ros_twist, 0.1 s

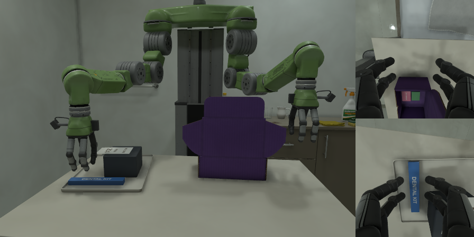R 643 -319 71, -1 0 -100, -99 -13 1, 41, tips 18 -28 146, 18 28 147, -18 28 147, -18 -28 147. L 481 367 143, 0 0 -100, 100 0 0, 80, tips 18 48 147, 18 -48 147, -18 -48 147, -18 48 147. Base. Camera 1366 74 341, -98 -13 -17, -13 99 0

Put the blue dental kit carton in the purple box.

right_twist: {linear: {x: 0.005, y: -0.001, z: -0.026}, angular: {x: 0.00, y: 0.00, z: 0.00}}
right_gripper: {position: 0.041}
right_thumb: {thumb_x: 0.000, thumb_y: 0.000, thumb_z: 0.000}
right_index: {index_x: 0.000, index_y: 0.000, index_z: 0.000}
right_middle: {middle_x: 0.000, middle_y: 0.000, middle_z: 0.000}
right_ring: {ring_x: 0.000, ring_y: 0.000, ring_z: 0.000}
left_twist: {linear: {x: 0.000, y: 0.000, z: 0.000}, angular: {x: 0.00, y: 0.00, z: 0.00}}
left_gripper: {position: 0.080}
left_thumb: {thumb_x: 0.000, thumb_y: 0.000, thumb_z: 0.000}
left_index: {index_x: 0.000, index_y: 0.000, index_z: 0.000}
left_middle: {middle_x: 0.000, middle_y: 0.000, middle_z: 0.000}
left_ring: {ring_x: 0.000, ring_y: 0.000, ring_z: 0.000}
cmd_vel: {linear: {x: 0.000, y: 0.000}, angular: {z: 0.00}}
